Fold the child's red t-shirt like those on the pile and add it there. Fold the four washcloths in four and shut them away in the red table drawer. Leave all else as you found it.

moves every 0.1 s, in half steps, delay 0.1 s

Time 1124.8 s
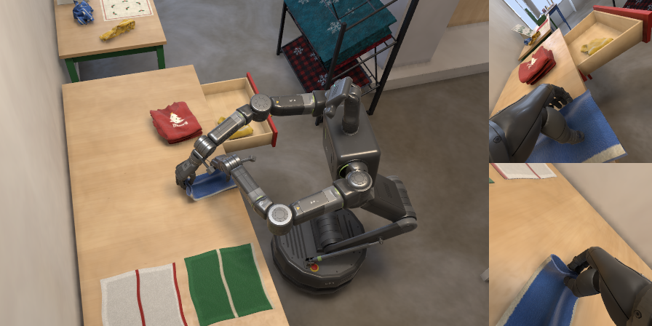C552 R458891523508600504409509459000t517543622i523557625m504554624r487550622l472552610e533833587 L496894546499600502540502408066t515493626i521413626m504409625r487412622l472411609e549847458

L508458493504494502500t500504499i500497500m500499500r500497499l500497499
L516458479504490502500
L524456463506486503500t500498500i500502500m500503500l500501501
L533454446506484503500t500494501i500503500m500501500r500502500
L541454435507484505500t500497500i500502500m500502500r500503500l500503501
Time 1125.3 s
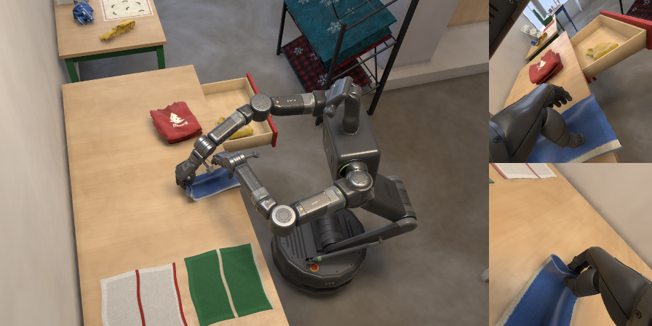C552 R458891524508600504409509459000t517543622i523557625m504554624r487550622l472552610e533832587 L500883540497600506546506412073t515497624i521409625m504409625r487408621l472407608e554841448

L545458427506486503500t500495500i500502500
L548462423506486503500t500491500i500504500m500503500r500503500l500501500e560486421
L544466425506486503500t500499500i500503500m500504500e565486425
L542470429506484503500t500494500i500504500m500503500r500504500l500502500
L540472433505484504500t500501500l499498499
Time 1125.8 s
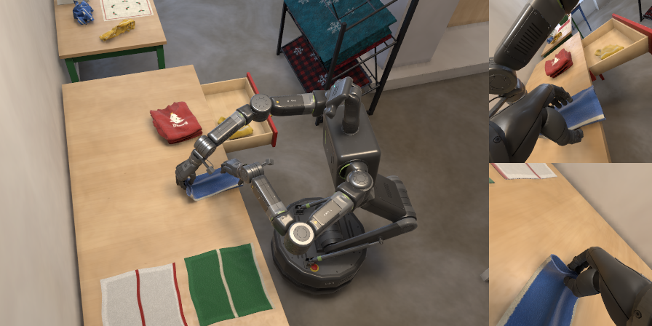C552 R458891523508600504409509459000t517543622i523557625m504554624r487550622l472552610e533832587 L510874522492599511557514419062t515490624i521414625m504413625r487412621l473414610e569838429

L539476436504484502500t500498500i500505500m500505500r500505500l499499499
L537478437504486502500l499498499
L536478435505486504500t500496500i500505500m500505500r500505500l499498499
L538480434505486504500m500505500r500504500l499497498
L537480432505484504500t500495500m500501500r500506500l499502498
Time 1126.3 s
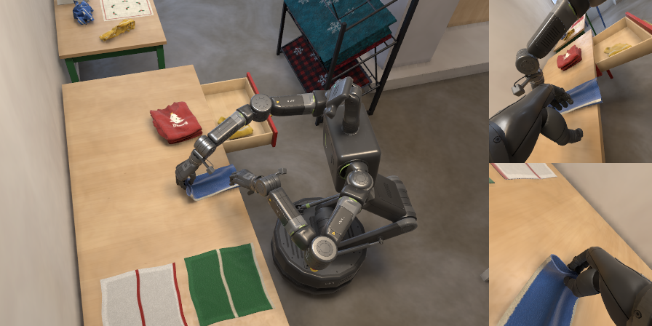C552 R458891523508600504409509459000t517543622i523557625m504554624r487550622l472552610e533833587 L518869508487598514566519427054t515487624i521419625m504418625r487418621l473418611e583837419

L537484432504484502500t500499500i500502500m500502500r500502500l499497499
L535486433503486505500t500496500i500505500m500505500r500504500l500500498
L531492445502488503500i500504500l500500499
L522494459501492502500t500498500i500501500m500501500l500503499
L513496479t500492499i500504500m500501500l500505500
